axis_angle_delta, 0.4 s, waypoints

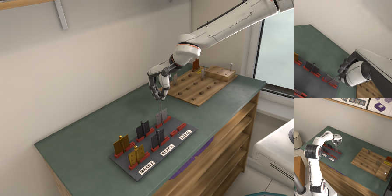R 561 346 177, 6 -1 -100, 97 24 6, 0, tips 21 56 176, 33 74 178, 8 77 178, -15 61 80, -31 59 72. Base. Camera -154 782 671, 76 -39 -51, -51 -85 -11

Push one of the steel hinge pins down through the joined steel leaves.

position: -0.1 0.1 -0.5; gripper: 0.0; thumb: -0.1 0.8 -0.2; index: -0.1 -0.5 -0.2; middle: 0.0 -0.5 -0.3; ring: 0.0 0.0 0.0; little: 0.1 0.0 0.0
base: 0.0 0.0 0.0
